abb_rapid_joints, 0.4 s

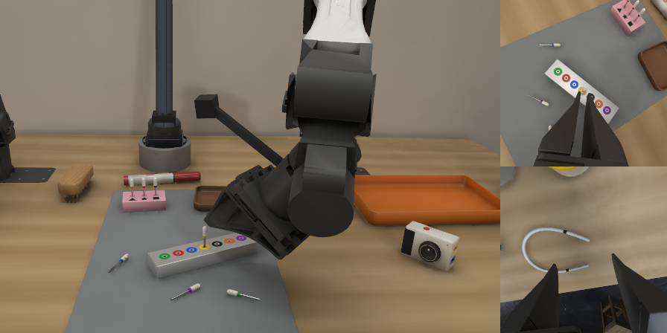R joints 1 25 72 83 91 3, 399 -298 127, 0 -2 -100, 4 100 -3, 75. L joints 16 39 78 79 57 63, 372 78 71, -36 -46 -81, -78 63 -1, 10. Camera 908 45 344, -93 13 -36, 12 99 5
T_ROB_R: MoveAbsJ [0.7,25.4,72.1,82.8,91.4,3.2], vmax, fine, tool0;
T_ROB_R: g_MoveTo 75.0;
T_ROB_L: MoveAbsJ [16.4,39.0,77.5,78.5,57.0,62.6], vmax, fine, tool0;
T_ROB_L: g_MoveTo 10.2;

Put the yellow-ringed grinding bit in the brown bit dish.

T_ROB_L: MoveAbsJ [17.7,39.4,82.0,73.4,56.8,64.6], vmax, fine, tool0;
T_ROB_L: g_MoveTo 10.4;
